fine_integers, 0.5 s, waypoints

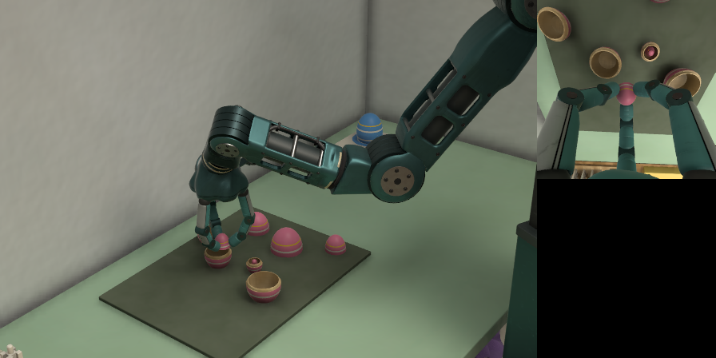R 327 412 86, 0 1 -100, -100 2 0, 21, tips 0 -19 152, 16 9 152, -16 9 152. Base. Camera -865 879 869, 80 -38 -46, -44 -90 -3
32658,41191,8633,-22005,22369,66,2092,0,-1900,15214,1595,921,15242,-1634,943,15229,0,0,0

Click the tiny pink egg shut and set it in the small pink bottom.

31555,35833,7635,-22047,22433,15,594,0,-1155,14923,498,281,14721,-542,306,14717,-2,0,-1
